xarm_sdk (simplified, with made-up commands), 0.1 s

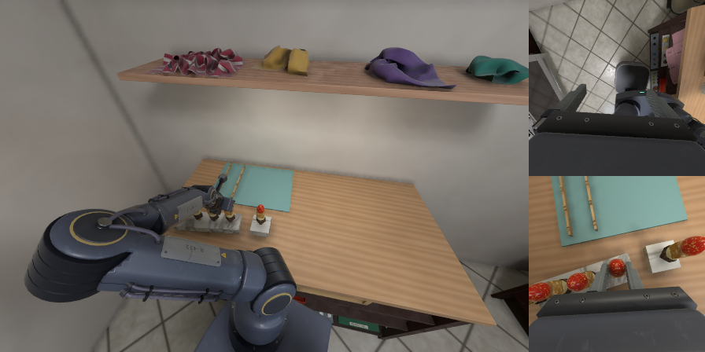R 354 -422 963, 8 -50 -86, -99 -14 -1, 31. L 370 247 1285, 0 0 -100, 0 -100 0, 110. Base. Head -64 43. Camera 8 -73 1577, 32 -65 -69, -90 -44 0
right.set_servo_cartesian([353.7, -421.9, 962.6, -179.6, -30.6, -82.0])
right.set_gripper_position(238)
left.set_servo_cartesian([369.9, 247.4, 1284.5, 179.9, 0.1, 0.0])
left.set_gripper_position(850)
base.move(0.0, 0.0, 0.0)
head.move(-64.1, 43.3)

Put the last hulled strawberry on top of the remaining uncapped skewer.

right.set_servo_cartesian([353.8, -422.0, 954.2, -179.8, -30.1, -81.8])
right.set_gripper_position(224)
left.set_servo_cartesian([370.2, 247.1, 1284.5, 180.0, 0.1, 0.0])
base.move(0.2, 0.1, 0.0)
